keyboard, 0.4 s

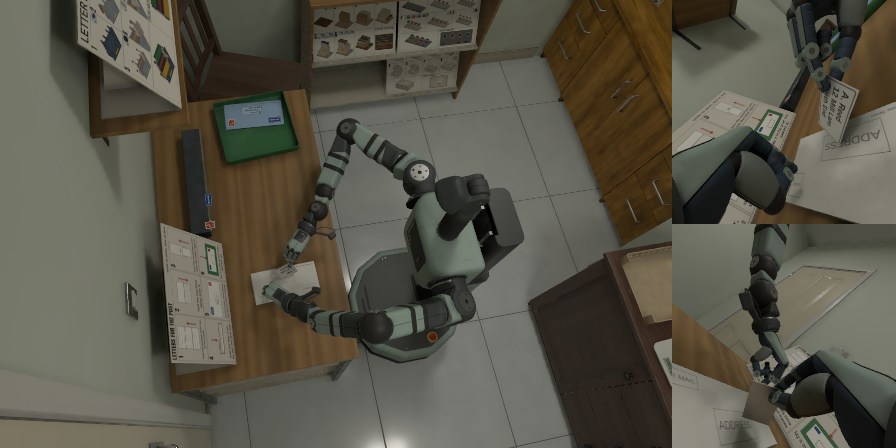R -35 1688 529, -36 71 -60, -36 -70 -61, 0, tips 13 35 104, 14 45 105, 5 37 56, -8 35 49. L -97 1722 443, -29 94 19, 78 35 -53, 0, tips 18 -37 68, 14 -40 105, 5 -37 62, -8 -33 56. Base. Camera 2589, 6 93 37, 100 -7 0

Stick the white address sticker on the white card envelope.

R> a20 f3 s12 e5
